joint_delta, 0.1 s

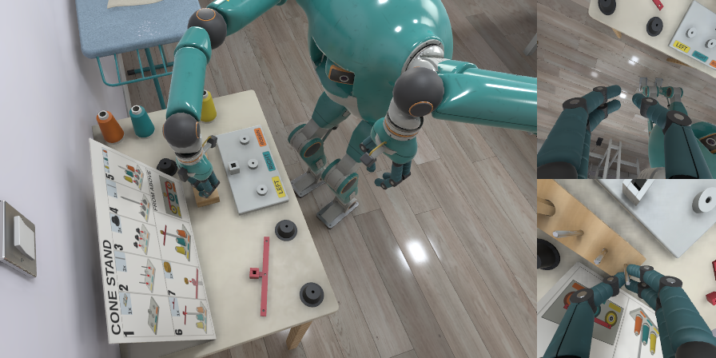R joints 121 22 -77 49 96 -88 -60, 611 50 67, -3 6 -100, -38 92 6, 0, tips 0 -7 145, 12 8 147, -12 5 146. L joints 53 124 3 119 -49 97 -50, 350 338 274, 0 0 -100, 0 -100 0, 15, tips 0 17 146, 12 -15 147, -12 -15 147. Torso joints 353. Base. Camera 784 523 964, -31 -38 -87, -79 61 2

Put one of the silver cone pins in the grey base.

R498498499496501498498500t500507497i500492497m500496499 L492503505497501498498501t500500500i500500500m500500500 B500500500
